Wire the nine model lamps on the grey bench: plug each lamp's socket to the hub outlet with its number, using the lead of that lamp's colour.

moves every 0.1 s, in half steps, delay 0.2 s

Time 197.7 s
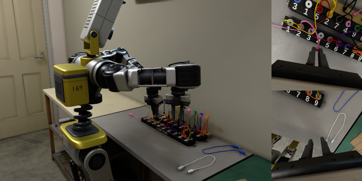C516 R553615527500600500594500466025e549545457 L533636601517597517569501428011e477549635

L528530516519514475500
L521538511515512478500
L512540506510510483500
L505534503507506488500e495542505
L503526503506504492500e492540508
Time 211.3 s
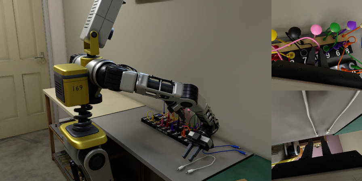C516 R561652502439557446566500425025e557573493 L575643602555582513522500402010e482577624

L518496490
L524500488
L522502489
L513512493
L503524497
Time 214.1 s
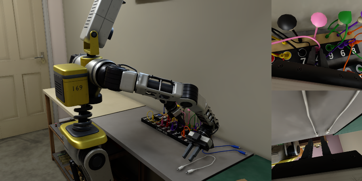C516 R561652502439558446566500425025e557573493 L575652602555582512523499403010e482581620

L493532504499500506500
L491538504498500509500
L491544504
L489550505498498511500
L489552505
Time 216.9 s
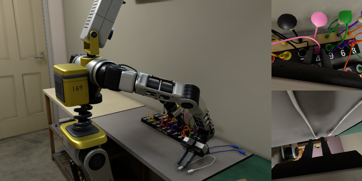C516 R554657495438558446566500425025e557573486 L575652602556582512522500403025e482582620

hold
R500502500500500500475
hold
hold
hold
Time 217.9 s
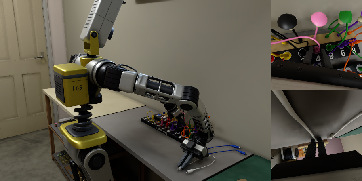C516 R553659495438557446566500425010e556575487 L575652602556582512522500403025e482582620

R492454537508494492500 L471442499498504509500
R492452545510494489500 L458442506498504511500
R490456552510494489500 L447444512497506513500
R487460560511492487500 L437450521497506513500e466460555
R485464569515490484500 L428454527497504513500e458460557
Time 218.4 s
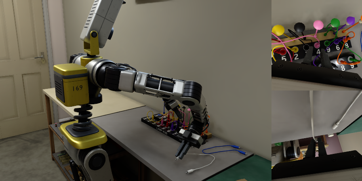C516 R552649504445565448569500427010e557567482 L568639602550586511520500402025e479573629

R483472578519490483500 L418462534497504515500e450468557
R483480584520488481500 L412468537498506517500e445470554
R481486593522488480500 L411474539500506516500
R478492600524486480500e504484544 L409474542499506515500
R477498604526486480500e503490555 L409474542497506515500
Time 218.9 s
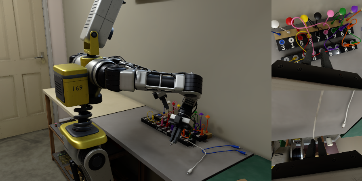C516 R547640523461580455576500434010e559560487 L547627609539592506515500401025e466563644

R476500606528486479500e500494553 L409474542498506517500
R476502608528486481500e497496558 L409474542500506516500
R478500610526486481500e494496563 L409474542500506516500
R478498610527486483500e491496566 L410474544498504517500
R478496610527486483500 L410476544498504517500
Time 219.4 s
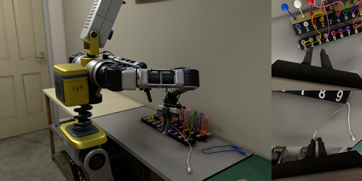C516 R540640552482595473584500445010e559558502 L522619619526597503510500400025e446557655

R480494609527488483500 L409478542499506515500
R480494609527488485500 L411480539501506514500
R480492609526488488500 L413484539501504514500
R481490611526488488500e475502559 L415488539499504515500e422492500
R482492609526488488500e471502560 L416492536499504513500e422490494
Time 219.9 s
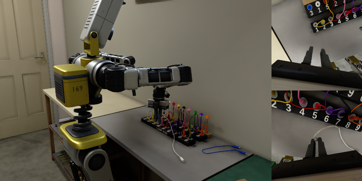C516 R533638582499600497590500456010e554558520 L496612630513599501504500400025e424554659

R482494607526488490500e471506552 L419496533501504512500
R484496600526488490500e470510548 L435498528500504510500
R485498596524488490500e468512547 L451498520500502508500
R488504587525488492500 L472500511
R488512581527490492500
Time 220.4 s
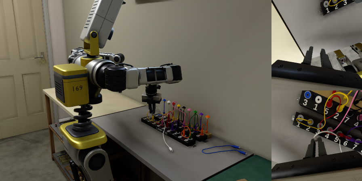C516 R527636612507597522594500467010e546560536 L474610639502600500500500400025e404552657

R492520570527490492500
R495530557525490492500
R498538537521490493500
R500540518519492495500
R502536508516494496500
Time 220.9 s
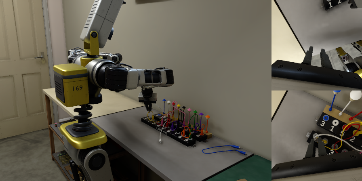C516 R523640633510589545597500477010e538567544 L471610640500600500500500400025e401553656

R502530501510494498500e499516496
hold
R500504500502500500500
hold
hold
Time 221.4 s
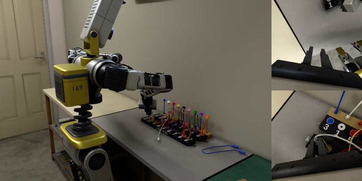C516 R523648636509582556599500483010e537573543 L471610640500600500500500400025e401553656

R498506499
R496510499
R496512499
R500512500
R500512500498500500500
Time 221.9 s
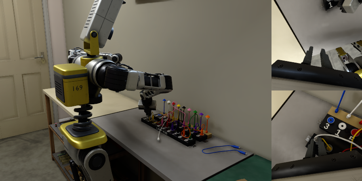C516 R522649636510582556598500483010e537574543 L471610640500600500500500400025e401553656

R500514498
R499516496
R499518494496500501500
R501520494
R500522492
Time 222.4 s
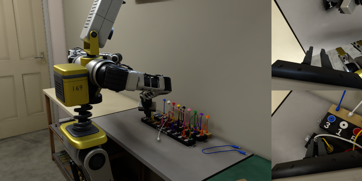C516 R522652636510582556598500483010e536576543 L471610640500600500500500400025e401553656

R500528492494500501500
R500534492
R500540490490500502500
R500546490
hold
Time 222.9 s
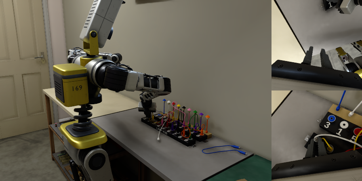C516 R522652636510581557599500483010e536576543 L471610639500600501500501400025e401553656

R499548488
hold
hold
R500534492
R501520494494502501500
R500508498496502501500
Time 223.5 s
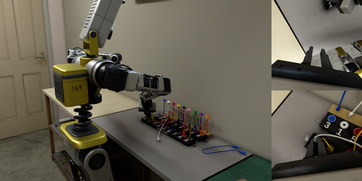C516 R522652636510581557599500483010e536577543 L470610639500600501500501400025e401553656

R500500500498500500500
R500498500
R500498500500500500510 L500500500
R500498500500500500508
hold
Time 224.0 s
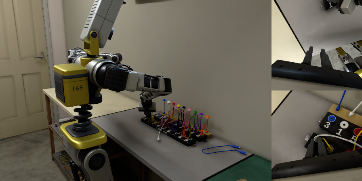C516 R522652636510582557599500483013e536576542 L471610640500600500500500400025e401553656

hold
R500500500
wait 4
R499484494496502501500e506480501
R497466486494502501500e515468494
R499452478494502501500e522460489
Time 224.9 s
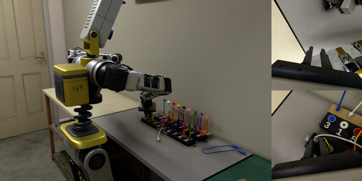C516 R522652636510582557599500483018e536576542 L471610640500600500500500400025e401553656

R499444469492502502500
R504442458488504503500
R508446445486504503500 L501502498
R513452431486504503500 L511502487500496502500
R519460422486504503503e537454446 L525504474499490506500
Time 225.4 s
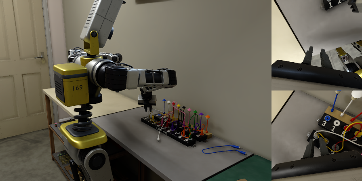C516 R522639628510586550598500480018e542565539 L471610640500600500500500400025e401552656

R525468412485504506500e536456442 L536508463500484510500
R528474407485504506500 L544512453499478513500
R529478403484504504500 L551516445499474513500
R528480401484504504500 L552520443497472515500
R530480401484504504500e521472421 L552522443495470515500
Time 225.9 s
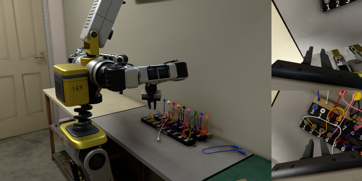C516 R528628607509592538597500477021e552554524 L479612632493600499512500401025e415552659

R531480402485504506500e513470425 L552522443495470515500
R529480403485504506503 L551524445493468516500
R528480401485504506500 L547524448493468516500
R530482401485504506500 L547524448491470514500
R531482402484504504500 L547526448491470514500
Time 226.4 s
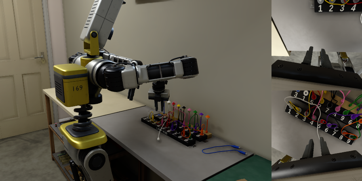C516 R537622580507597525596500473024e558546502 L493618617479597491540500408025e442554656

R527484403484504504500e490486422 L547526448491468514500
R527486405485504506500e486488421 L547524448491468512500
R526488408487504505500e481498420 L547524448488468511500
R524490410487504505500e478502425 L548526450486470511500
R525494412489504505500e474504432 L548526450486470511500
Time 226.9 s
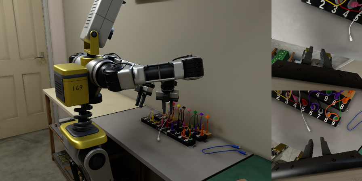C516 R545617553504599512595500469024e557543479 L507625603470592475565501424025e460561649

R522498417488504503500 L547524448488468511500
R518500430490502502500 L547524448486468509500
R514498447492502502500 L548526450485468508500
R508500471 L544530453485470508500
R502502491498500500500 L543532455485470506500
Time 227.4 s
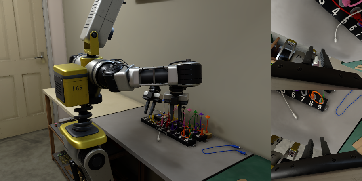C516 R552615531500600502594500466024e551545459 L521632589471584454585500447025e471570639

L539536458483468506500e510534473
L533542466482468504500
L525550474484470504500
L516554482486472503500
L508548492488478501500
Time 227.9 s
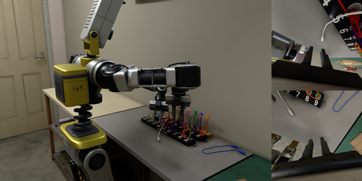C516 R553615527500600500594500466024e549545457 L532641577483574435597500475025e475581631

L504536499492484500500
L500520502
L500506500
L500500500500500500500
hold
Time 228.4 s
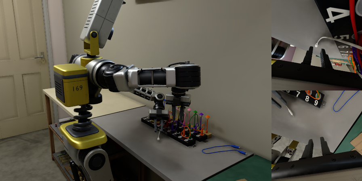C516 R553615527500600499594500466024e549545457 L535652575494567426600500492025e472590629

L499500496
L497506478
L497516460
L496520458500498500500
L497522468
L498524482
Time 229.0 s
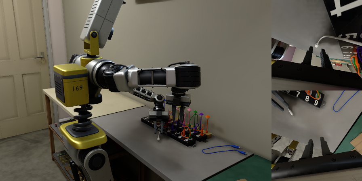C516 R553615527500600499594500466024e549545457 L534654570494567426600500492025e472591627

L500524492
L499514496
hold
hold
L500502500500500500475
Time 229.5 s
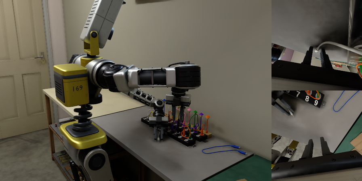C516 R553615527500600499594500466024e549545457 L534659565495567426600500493025e473594623

hold
hold
R500500500
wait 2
R519502502496494501500 L501486506502502500500e504484509
R540506503493486504500 L502468510506502499500
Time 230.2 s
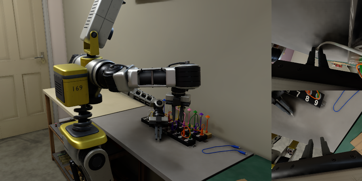C516 R553615527500600499594500466024e549545457 L534659565495567426600500493011e473594623

R556510503489480505500 L504454516508504498500
R569514504486474503500 L502446518510506500500
R573516505484468504500 L504440524512508499500
R573518503482468502500 L506440527516510498500
R569520504482468500500e520496561 L507440537520512497500
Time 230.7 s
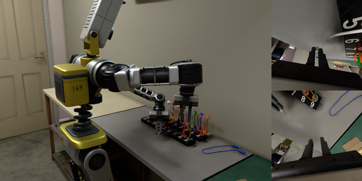C516 R565617528498600491598500480024e553545464 L534650568494571430600500490011e473587628

R566522503481468498500 L509444547526514496500
R564522503481468498500 L510454553529516493500
R563522504481466498500 L511464555529518493500
R563522504483466496500 L511474557529520491500e513450501
R563522504482468494500 L510484559531518491500
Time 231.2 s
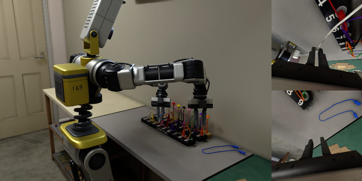C516 R584623530502596474599501511024e558546481 L536635580489585448598500478011e476572633

R563520504482468494500 L512492559530518489500
R563520504484468493500 L512496559528518487500
R563522504484468492500 L512496559528518487500
R563522504483466490500 L512496559529518485500
R563522506485466489500 L512496559529518485500
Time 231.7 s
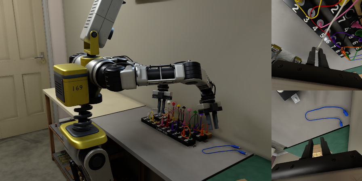C516 R601629531517590461591501541024e559551495 L539631596490597476592500461011e478562634

R563522504485468489500 L511496557527518483500
R561524504487468487500 L512496559527516483500
R557528505487468487500e494536518 L512496559526516481500e490476517
R552534504487468487500e495546514 L514494558526518481500e486476520
R544540504489468486500 L511496557524518480500e482482519
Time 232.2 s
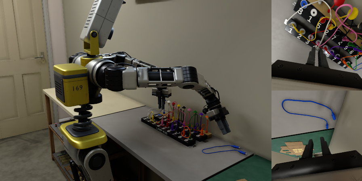C516 R618635533539581456574500567024e558558505 L542630612503600504584500446011e476556637

R533548502491468486500 L511500557524518480500
R523554503492470485500e493544496 L513500556524518478500
R511550504493476487500 L512508553522516478500
R504538499496484491500 L511518549521516477500
R500520502 L512532542521518477500
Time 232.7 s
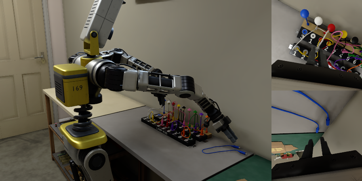C516 R629647534561570463551500586024e556570508 L545629628524594525574500432011e470551642

L510540535519516477500
R500500500500500500500 L507544523514514482500
L505546513511510485500
L506544507507508488500
L505540503506506490500e503528495
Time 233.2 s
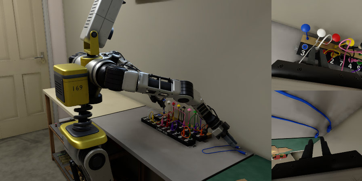C516 R629652534566567467545500589024e555573508 L547638639546581536562500422011e465557646

L503532503506504492500
L502526500505504495500
hold
L500504502
hold
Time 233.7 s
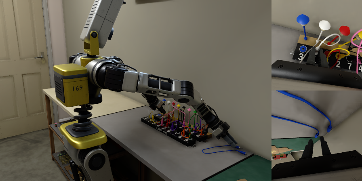C516 R629652534566567467545500589024e555573508 L548648640554574539558500419011e465565645

L500500500
hold
L500504500
L500510500
L500512500
L500512500
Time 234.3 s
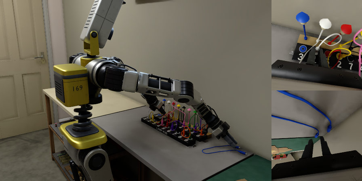C516 R629652534566567467545500589024e555573508 L548649640555574539558500418011e465566645

L500512500
L498514500498500500500
L496516499
L494520499499500502500
L494522499497500505500
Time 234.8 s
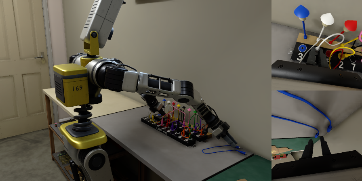C516 R629652534566567467545500589024e555573508 L548651640555574539558500418011e466568644

L491524498
L491532498497500507500
L489538498
L487544499494500510500
L487550499e508512490
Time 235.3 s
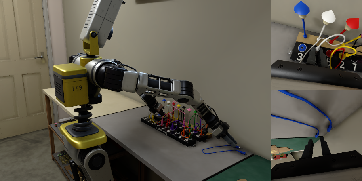C516 R629652534566567467545500589024e555573508 L548652640556573539558500418011e466569644

L487552499
hold
hold
hold
L491536498492500510500
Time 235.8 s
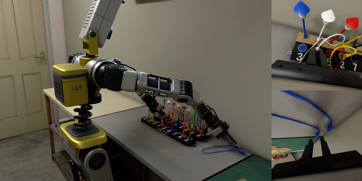C516 R629652534566567467545500589024e555573508 L548652640556572540558500418011e466569643

L494522499494500508500
L498510500495500505500
L500500500499500502500
L502496500
R500500500 L502496500500500502514
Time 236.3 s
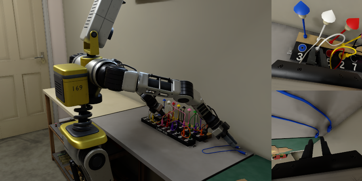C516 R629652534566567467545500589024e555573508 L548652640556574539558499418011e466569644

L500496500500500500500
hold
hold
L500502500
hold
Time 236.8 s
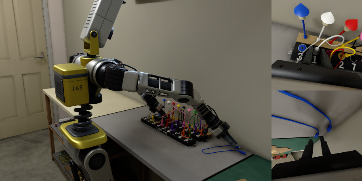C516 R629652534566567467545500589024e555573508 L548652640555574539558500418025e466568644

hold
R520510489
R539518481
R539522481
R530522487
R517524492
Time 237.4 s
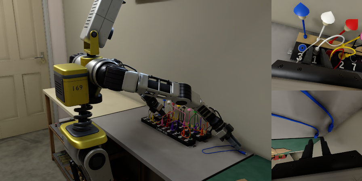C516 R635655532566567466545500589024e554577510 L548652640555574539558500418025e466568644

R505522497
R502514500
hold
hold
R500502500500500500476
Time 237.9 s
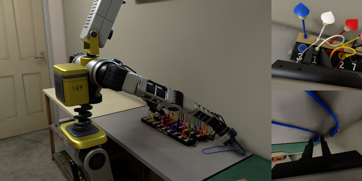C516 R638660530566567466545500589024e547587518 L548652640555574539558500418025e466568644

hold
hold
hold
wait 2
R493490506502502501500 L495484497499502502500
R485474514503506503500 L488466491497506505500
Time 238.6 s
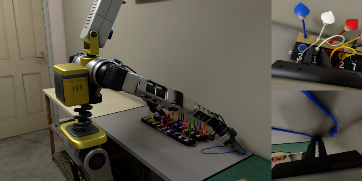C516 R638660530566567466545500589010e547587518 L548652640555574539558500418025e466568644

R477458516504508507500 L478450487494508508500e484448520
R468452520504510509500 L470442485493510512500
R457452516507512511500 L459438483493514516500
R443456511507514511500 L449438483492516518500
R433464501507514511500e518448461 L435444484489520521500
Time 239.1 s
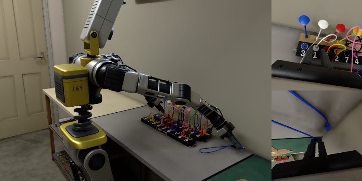C516 R633652534561571465550500587010e554576511 L544642638553578532553499415025e462559648

R424470493507514511500 L423452485489522523500e433460530
R419476486509516512500 L419460488490522527500
R413482481509516512500 L418466491490524529500
R408488476509514510500 L417466489492524529500
R405492473509514510500 L415466489494524528500
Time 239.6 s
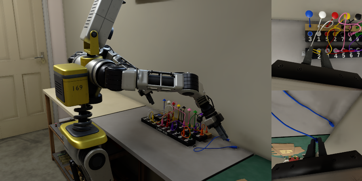C516 R614642533549579463561499580010e559562498 L526627633540590516536500407025e447545654

R403494471509516510500 L413468490494524528500
R402496468509516510500e494488448 L413470490494522528500e452480505
R399500464509514510500e492490447 L411474488497522530500e459478501
R397504463509514510500e487496445 L409482487499522529500e460496503
R395504465509516510500e486502448 L421492488499518523500e463514507
